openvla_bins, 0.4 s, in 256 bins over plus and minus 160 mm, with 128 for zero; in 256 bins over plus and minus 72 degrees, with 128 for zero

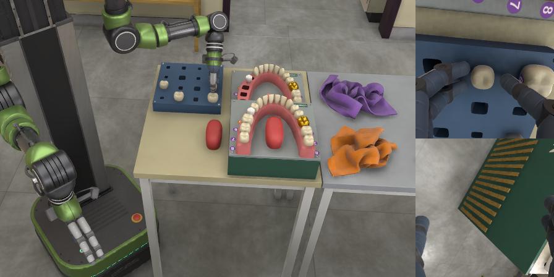R -299 263 1131, 32 89 32, 53 11 -84, 126, tips 0 -75 146, 12 74 147, -12 74 147. L 21 -203 1750, -1 70 71, -6 71 -70, 34, tips 0 26 145, 12 -25 146, -12 -25 147. Base. Camera 1153, 1 -70 -71

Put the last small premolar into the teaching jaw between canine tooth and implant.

128 128 128 128 128 128 255 128 128 128 128 128 128 128 128 128 128 128 128 128 128 128 59 128 125 128 128 131 128 128 132 128 128 128 128
